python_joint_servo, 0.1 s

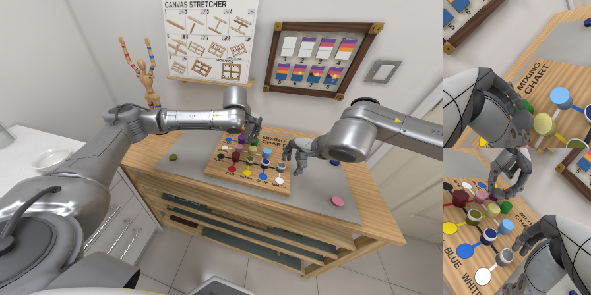R joints 73 60 -61 118 -119 70 -124, 561 -105 116, 3 1 -100, 93 37 3, 56, tips 13 15 134, 26 86 135, 7 87 136, -11 44 71. L joints 70 47 -65 112 51 -71 57, 678 60 117, 2 -1 -100, -90 43 -2, 31, tips 14 -23 134, 26 -71 135, 6 -70 135, -11 -47 60. Torso joints 625. Base. Camera 136 25 530, 71 22 -67, 30 -95 0
right.servo_j([1.274, 1.048, -1.073, 2.065, -2.084, 1.229, -2.169])
right.gripper.move(0.056)
right.move_thumb(0.013, 0.015, 0.134)
right.move_index(0.026, 0.086, 0.135)
right.move_middle(0.007, 0.087, 0.136)
right.move_ring(-0.011, 0.044, 0.071)
left.servo_j([1.220, 0.815, -1.130, 1.954, 0.891, -1.231, 0.989])
left.gripper.move(0.031)
left.move_thumb(0.014, -0.023, 0.134)
left.move_index(0.026, -0.071, 0.135)
left.move_middle(0.006, -0.070, 0.135)
left.move_ring(-0.011, -0.047, 0.060)
torso.move(0.625)
base.move(0.000, 0.000, 0.000)

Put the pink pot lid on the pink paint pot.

right.servo_j([1.212, 1.206, -1.052, 2.121, -2.042, 1.157, -2.222])
right.move_thumb(0.012, 0.015, 0.134)
right.move_ring(-0.011, 0.044, 0.070)
left.servo_j([1.242, 0.726, -1.148, 1.986, 0.850, -1.296, 1.063])
left.gripper.move(0.016)
left.move_thumb(0.015, -0.036, 0.132)
left.move_index(0.025, -0.065, 0.134)
left.move_middle(0.007, -0.064, 0.134)
